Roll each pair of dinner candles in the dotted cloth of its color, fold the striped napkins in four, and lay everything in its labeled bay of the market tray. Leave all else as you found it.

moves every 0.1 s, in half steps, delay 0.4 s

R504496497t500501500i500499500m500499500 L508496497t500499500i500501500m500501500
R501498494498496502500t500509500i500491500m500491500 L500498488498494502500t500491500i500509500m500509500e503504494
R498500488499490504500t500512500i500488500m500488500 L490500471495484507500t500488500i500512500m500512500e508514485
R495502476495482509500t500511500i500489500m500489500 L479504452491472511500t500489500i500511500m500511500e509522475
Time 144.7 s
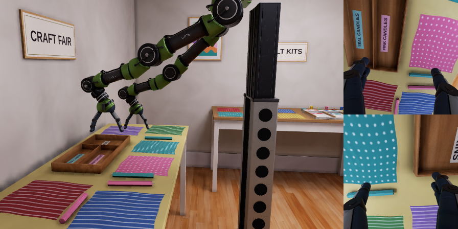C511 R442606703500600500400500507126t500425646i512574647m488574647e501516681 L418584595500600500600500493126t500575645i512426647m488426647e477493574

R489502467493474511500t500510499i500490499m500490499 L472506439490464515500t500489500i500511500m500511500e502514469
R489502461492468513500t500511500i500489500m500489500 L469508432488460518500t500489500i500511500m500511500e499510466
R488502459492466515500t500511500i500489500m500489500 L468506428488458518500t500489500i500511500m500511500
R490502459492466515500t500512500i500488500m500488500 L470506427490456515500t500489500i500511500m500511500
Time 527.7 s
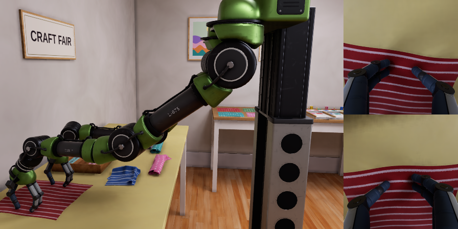C511 R379629536500600500598500482046t500468646i512531647m488531647e483572539 L369629484500600500401500515046t500532645i512469646m488469647e469560456

Ri500495500 Lt500495500i500505500m500505500
Rt500506500i500495500m500495500
Rt500506500i500495500m500495500 L504504497t500495500i500505500m500505500
Rt500506500i500495500m500495500 Lt500495500i500505500m500505500
Rt500506500i500495500m500495500 Lt500495500i500505500m500505500
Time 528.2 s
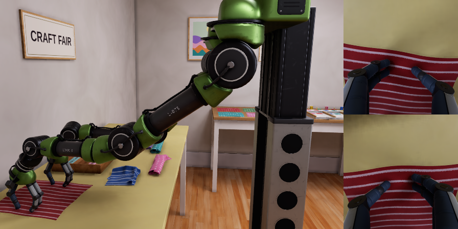C511 R379629536500600500598500482041t500471646i512529647m488529647e483571539 L369629484500600500401500515042t500530645i512471646m488471647e468560456

Rt500505500i500495500m500495500 Lt500495500i500505500m500505500
Rt500505500i500495500m500495500 Lt500495500i500504500m500505500
Rt500505500i500495500m500495500 Lt500496500i500504500m500505500
Rt500505500i500495500m500495500 Lt500496500i500504500m500505500
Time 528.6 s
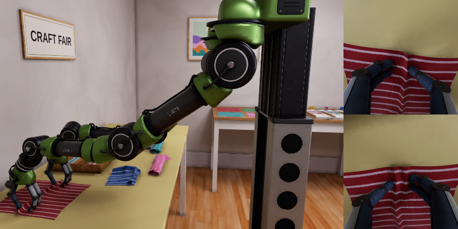C511 R378629536499600500598501482031t500477646i512525647m488525647e483572539 L369629484500600500401500515033t500525645i512475646m488475646e468560456

Rt500505500i500495500m500495500 Lt500496500i500504500m500505500
Rt500505500i500495500m500495500 Lt500496500i500504500m500504500
Rt500505500i500495500m500495500 Lt500496500i500504500m500504500
Rt500505500i500495500m500495500 Lt500496500i500504500m500504500
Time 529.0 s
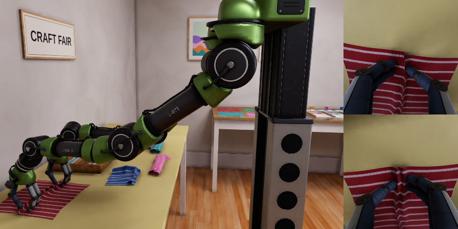C511 R378629536499600500598501482018t500483646i512519646m488519647e483572539 L369629484500600500401500515022t500519645i512480646m488481646e468560456

Rt500505500i500495500m500495500 Lt500496500i500504500m500504500
Rt500505500i500495500m500495500 Lt500496500i500504500m500504500
Rt500505500i500495500m500495500 Lt500496500i500504500m500504500
Rt500505500i500495500m500495500 Li500504500m500504500
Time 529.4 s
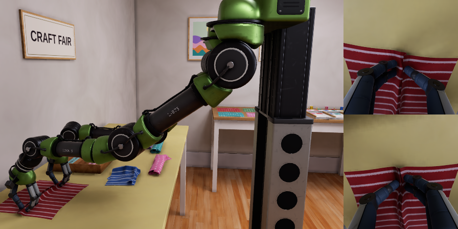C511 R378629536499600500598501482008t500488645i512514646m488514647e483572539 L369629484500600500401500515013t500515645i512484646m488485646e468560456

Rt500501500i500495500m500494500 Lt500496501i500504501m500504501
Rt500500499i500494499m500493499 Li500504501m500504501
Rt500500499i500493499m500498499 Lt500496500i500504500m500505500
Ri500493499 Lt500494500i500506500m500506500
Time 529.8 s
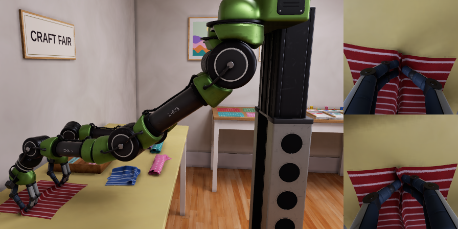C511 R378628536499600500598501482000t500493646i512509647m488510647e483572539 L369629484500600500401500515003t500510645i512489646m488490646e469560456

Ri500496499m500497499 Lt500498499i500507499m500507499
Rt500507497i500495497m500493497 Lt500497499i500503499m500503499
Rt500512495i500492496m500489496 Lt500490496i500508497m500508497
Rt500516492i500489494m500487494 Lt500485494i500511495m500511495
